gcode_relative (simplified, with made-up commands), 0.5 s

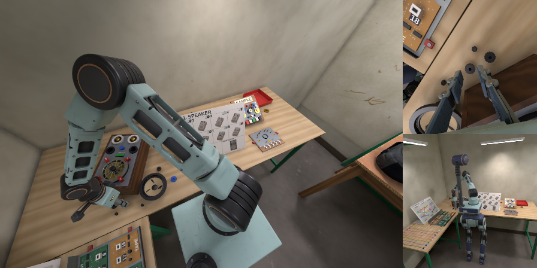R 259 394 859, 0 0 -100, 62 78 0, 33. Base. Head -24 52. Camera -11 104 1548, 56 -25 -79, -41 -91 0

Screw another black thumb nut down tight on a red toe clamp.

G91 G1 X0.0 Y-1.2 Z-9.5 A0.0 B0.0 C0.6 S33.2
